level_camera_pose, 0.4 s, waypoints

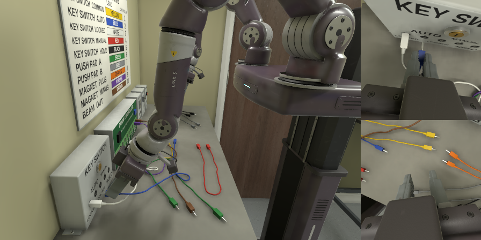R -2 251 982, -30 93 -24, -58 2 82, 31. L -152 354 417, -55 83 0, 0 0 100, 11. Base. Camera 419, 1 36 93, 100 -4 0
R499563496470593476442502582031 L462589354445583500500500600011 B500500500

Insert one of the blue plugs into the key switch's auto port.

R499563496470592476442503582031 L458589354445583500500500600000
